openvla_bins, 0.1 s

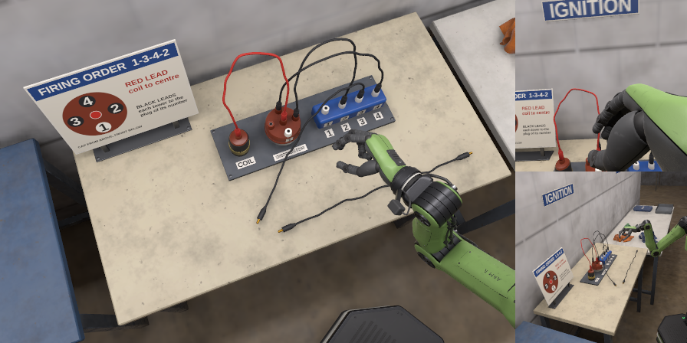R 180 -34 950, -69 4 73, -7 -100 -1, 23, tips 15 28 124, 24 66 126, 7 66 125, -10 40 66. Base. Camera 1242, 0 -32 -95

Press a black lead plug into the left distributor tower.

125 129 132 129 130 124 61 128 128 128 128 128 128 128 128 128 128 128 128 128 128 128
